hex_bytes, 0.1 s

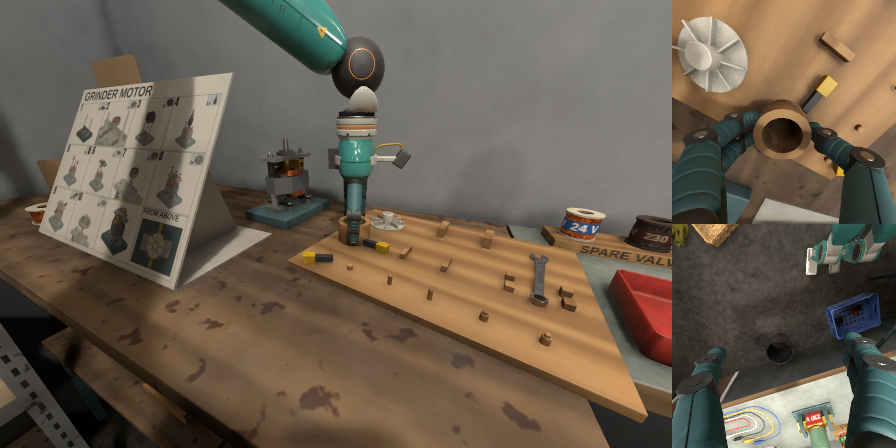R 393 3 -203, 0 100 0, -72 0 70, 126, tips 0 -75 146, 12 74 147, -12 74 147. L 32 165 380, 1 100 0, -9 1 -100, 46, tips 0 32 145, 12 -32 146, -12 -32 146. Base. Head 44 23. Camera 198, 0 38 92, 100 0 0

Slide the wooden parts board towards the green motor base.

8008008008008008000008008008008008008008008008007EB7F87FD800800800C08800800800800800800800800800800800800800800
